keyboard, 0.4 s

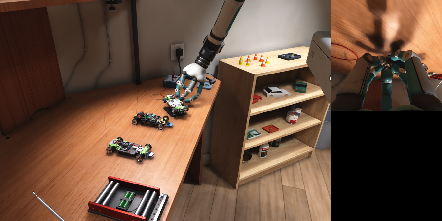R 64 435 971, -51 84 -19, -42 -44 -79, 23, tips 0 -18 147, 27 -9 147, 11 16 148, 13 -17 93, -19 -5 149. Camera 475, 0 46 89, 100 1 0

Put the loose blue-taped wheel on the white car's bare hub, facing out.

> a6 f1 s2 x2
